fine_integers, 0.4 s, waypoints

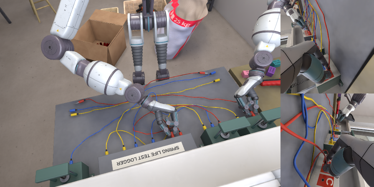R 665 39 54, 86 19 -48, -18 98 6, 0, tips 21 45 153, 24 72 156, 9 55 79. L 595 450 53, 84 24 -49, -19 97 16, 0, tips 20 -46 152, 24 -73 155, 9 -56 79. Camera 966 -83 828, -57 -1 -82, 6 100 -6
66451,3935,5386,-1537,20735,1751,0,2070,4533,15276,2422,7219,15560,906,5524,7907,59510,45014,5275,-1018,20872,2800,0,2001,-4564,15214,2391,-7269,15457,914,-5612,7882

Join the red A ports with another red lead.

67266,4026,5297,-1531,20733,1737,58,2523,7456,14035,2960,4176,14212,906,5624,7807,60384,45200,5224,-1015,20864,2799,38,2455,-7236,14128,2954,-4478,14266,914,-5617,7876
